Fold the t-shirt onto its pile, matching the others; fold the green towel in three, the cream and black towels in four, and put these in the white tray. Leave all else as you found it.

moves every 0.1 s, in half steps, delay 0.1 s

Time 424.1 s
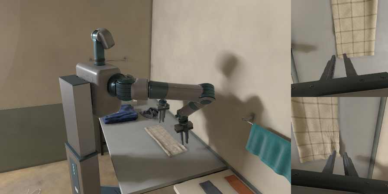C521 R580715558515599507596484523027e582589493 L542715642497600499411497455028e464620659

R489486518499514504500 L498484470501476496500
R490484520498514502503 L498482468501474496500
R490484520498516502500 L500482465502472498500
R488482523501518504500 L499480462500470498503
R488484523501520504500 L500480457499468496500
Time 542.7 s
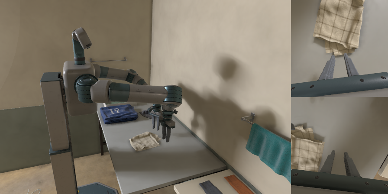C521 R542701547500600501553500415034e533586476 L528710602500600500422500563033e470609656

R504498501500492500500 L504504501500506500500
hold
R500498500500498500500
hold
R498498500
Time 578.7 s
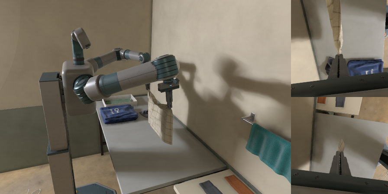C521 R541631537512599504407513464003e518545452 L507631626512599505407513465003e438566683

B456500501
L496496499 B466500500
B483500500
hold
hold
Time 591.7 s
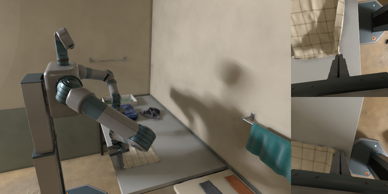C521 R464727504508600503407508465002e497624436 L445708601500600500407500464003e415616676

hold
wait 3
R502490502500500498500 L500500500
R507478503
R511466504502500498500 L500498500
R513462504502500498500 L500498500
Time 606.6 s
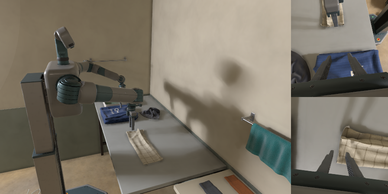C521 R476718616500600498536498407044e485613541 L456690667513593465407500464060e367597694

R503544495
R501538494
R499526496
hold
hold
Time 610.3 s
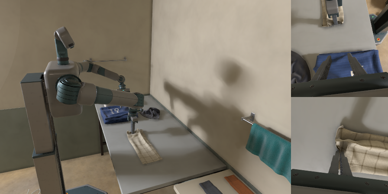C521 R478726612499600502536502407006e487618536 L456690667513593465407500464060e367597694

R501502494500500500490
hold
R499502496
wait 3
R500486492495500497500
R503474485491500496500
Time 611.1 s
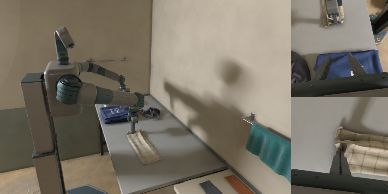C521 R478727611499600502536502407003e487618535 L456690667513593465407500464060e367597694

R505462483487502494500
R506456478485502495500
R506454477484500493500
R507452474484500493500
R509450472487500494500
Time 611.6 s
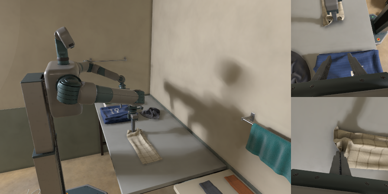C521 R479720608502600494535493407003e488613537 L456690667513593465407500464060e367597694

R508450470489500496500
R510448466
R513446461
R514442457
R515440452
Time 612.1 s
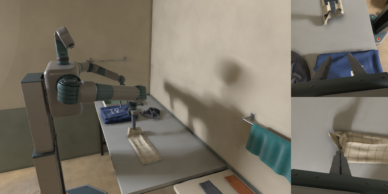C521 R481711603505599487535486407003e491605536 L456690667513593465407500464060e367597694

R518440446
R519442441
R521446437502500502500
R522450433507500503500
R523454428511500506500
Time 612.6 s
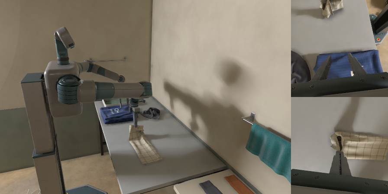C521 R485699592506599488535487407003e499596525 L456690667513593465407500464060e367597694

R526456424516500507500
R527458417518500509500
R529462415520500508500
R530470413520500508500
R530480413520500508500e524488369
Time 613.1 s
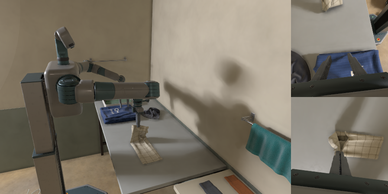C521 R491691578501600498536498407003e509589503 L456690667513593465407500464060e367597694

R529492415520500508500e517498364
R529502417522500508500
R527516419522500508500
R528524421522500508500
R526532424522500508500
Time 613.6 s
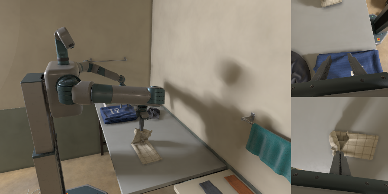C521 R497690561496599513535514407003e513589475 L456690667513593465407500464060e367597694

R525536428522500508500
R524536432520500508500
R521536437518500507500
R520534443515500505500
R518532448513500504500e479522435
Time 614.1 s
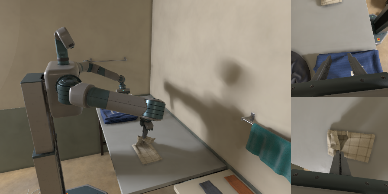C521 R502697547490596527534528410003e509596452 L456690667513593465407500464060e367597694

R517532450513500504500e479522443
R516532454511500504500e480520451
R514534457511500504500e482522457
R513534461509502504500
R512532465509500502500
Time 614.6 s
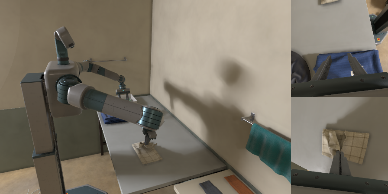C521 R506704538487593535533537413003e505601440 L456690667513593465407500464060e367597694

R510532466509500502500
R508530470509500502500
R509528472
R506520478504502501500
hold
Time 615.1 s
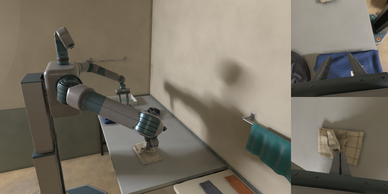C521 R508710532485591540532543415003e502605433 L456690667513593465407500464060e367597694

R499504494502500500500
hold
hold
hold
R499498496 L504496481500500498497
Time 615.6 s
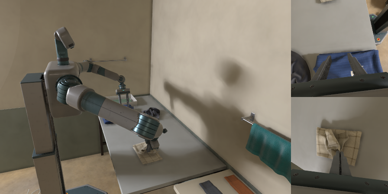C521 R509712530485590541532543416003e501606432 L456690667513593465407500464060e367597694

R501500494 L509494464502498498500
R501502494502500502500 L513492449502496498496
R500504492 L515490442502494498493
R502504491 L519490437501494496500
R502504491 L519492431501494496496
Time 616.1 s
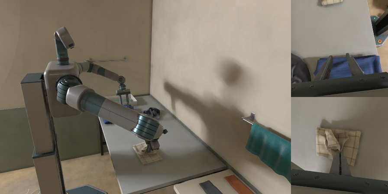C521 R509713529484590541532544416003e500607431 L459689658516593466408502461050e368598694

R502506491 L520492425501492496500
R502506489502500500500 L523492418501492496494e532502498
R502508487 L526492414501490496500
R502508487502500502500 L527492405501490496494
R502508487502500502500 L529494399501490494500
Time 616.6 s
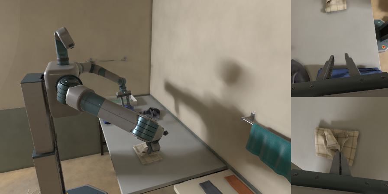C521 R510714528484589542532545416003e500608430 L463688644520593468410504457034e373598693

R502508487 L529494395501490494493
R502510487 L532496388501490494500
R504510487502500500500 L533496384501488494493
R504510487 L532496382501488494500
R503510485504500501500 L532498380500486492497e586530471
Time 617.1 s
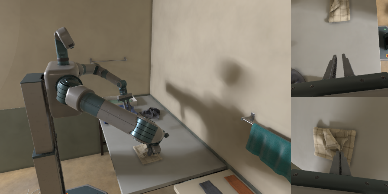C521 R511716525484589543531546417003e499609429 L470687623526592471414508450020e384602691

R501510485 L532500380501486494500e593536464
R502512487 L530504382501484494496e594544458
R502510489 L529508385501482496500e595552451
R502510489 L528514389501482496497e593556444
R502510489 L527518395499482496500e588558438
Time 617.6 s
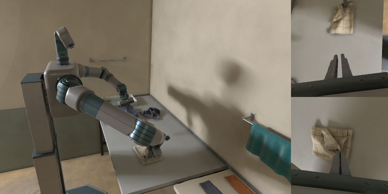C521 R512719523483588545531548418003e497611427 L476688600532591475420512441009e402610684

R500510490 L524522400499482496500
R500510490 L521524408499484496500
R500508492 L520524413501486496500
R500506492 L518524421501486496500
R499504494 L515524428499488496491
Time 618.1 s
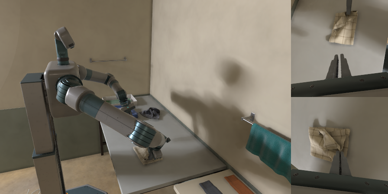C521 R512721521483588545531548418003e497612427 L481693580536591479427513433009e418622672

R499504494 L514524434500488498500
R499504496 L511522439500490498500
R499504496 L512520445500490498500
R499504496 L509520449502492498500
L505514464e524518465
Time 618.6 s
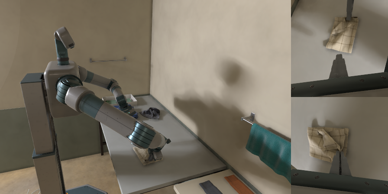C521 R513722520483588545531548418003e496613426 L485698568539590482433514427000e427631660

L502506479500498498500e515508481
Le505500495
hold
hold
hold
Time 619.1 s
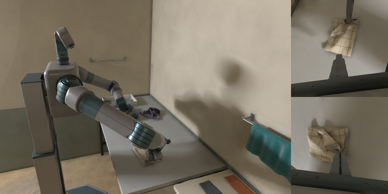C521 R513723519483588545531548418003e496613426 L486699564540590483434515426000e430634656

hold
R496500503 L496500503
hold
hold
R496498503
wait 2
L504500499504506497500
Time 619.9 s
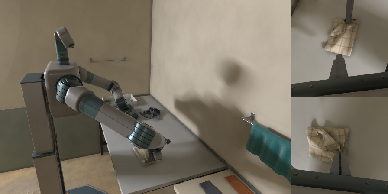C521 R513723520483588545531548418003e496613426 L485700564540590482434515426000e429634656

L512502498506512497500
L517504495507516497500
L519506494509518496500
L519508494509520494500
L521510492511522494500
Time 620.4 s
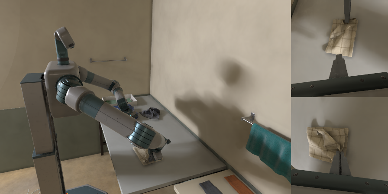C521 R513723520483588545531548418003e496613426 L488701564540590483428520433000e431633655

L520512490511526494500
L522514490511526494500
L525516491511528492500
L526518489513530491500
L528520487515532491500
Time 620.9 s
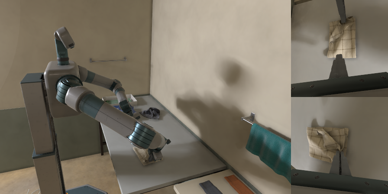C521 R513723520483588545531548418003e496613426 L493704562541589483419527449000e435630652

L530524486515534491500
L532528486515536491500
L533530483517538491500e532482474
L533534481517538491500e534482467
L535538481519540490500
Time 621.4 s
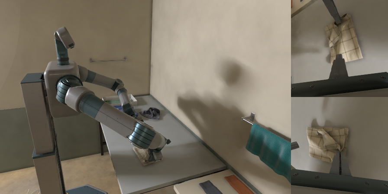C521 R513723520483588545531548418003e496613426 L500710558542589482411537473000e440628648

L535544481519542490500
L535550481520544490500
L535554479520544490500
L536552475520542490500
L543538469517536491500
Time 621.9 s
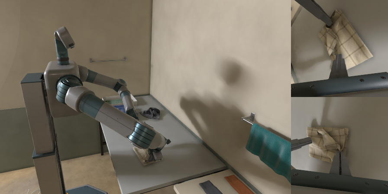C521 R513723520483588545531548418003e496613426 L508720554542589481410544505000e447626639

L550522462513528491500
L556508455511522494500
L560502450507516495500
L560496452505514493500
L558494454503510493500
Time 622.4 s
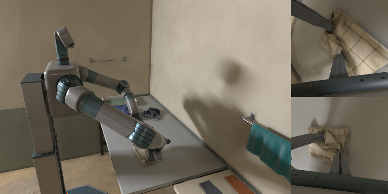C521 R513723520483588545531548418003e496613427 L520724545543588481416547526000e455625624

L559490458502508491500
L558488460500506492500e524488443
L556486463500504492500e522490443
L554486465499502494500
L547486471499500494500
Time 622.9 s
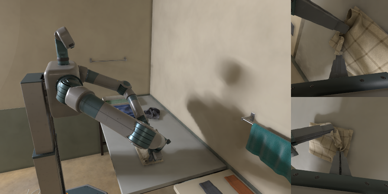C521 R513723520483588545531548418003e496613427 L531723537546586480419550530000e459623615

L541486478497500494500
L532482486497498496500
L525476493496496499500
L522468498
L516464499496496501500
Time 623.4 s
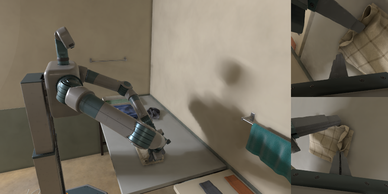C521 R513723520483588545531548418003e496613426 L539719533548585479420553528000e462622609

L515458501498494500500
L511458502498494500500
L507466503
hold
hold
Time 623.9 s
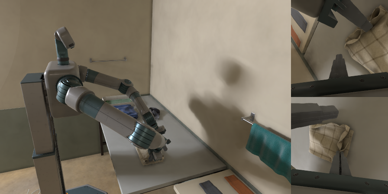C521 R513723520483588545531548418003e496613426 L542712534549585479419553525000e463618610

hold
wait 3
R498496500498500500510 L493484503498498502500
R498496498498500500508 L485472507497496507500
L482462512498494509500
R498498498500498498505 L478460514498492509500
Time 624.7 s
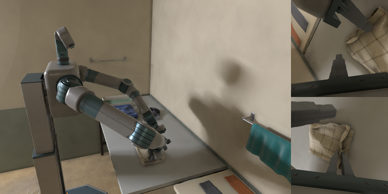C521 R513723520483588544531547417011e496613427 L541710534548585479418552524000e463617611

R499496496 L475462517498492511500
R499496496500500498504 L471464518498490511510
R501496494498500498500 L470466522498488511508
R501496494 L464470525498488511500
R502496491496500499500 L461470532498486513504e498472531
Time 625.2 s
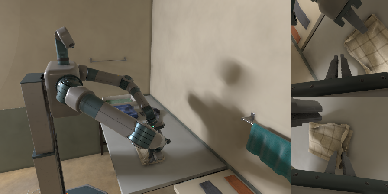C521 R513723519483588544532547417019e496613426 L537703537543588481413546518007e463611616

R502496491496500499505 L456472537498484513512
R502494489 L451474542497482515500
R504494487495500497504 L445476545497482515509
R503490483493500497500 L442476548497480517500
R504484481489500496504 L436480551497478519510
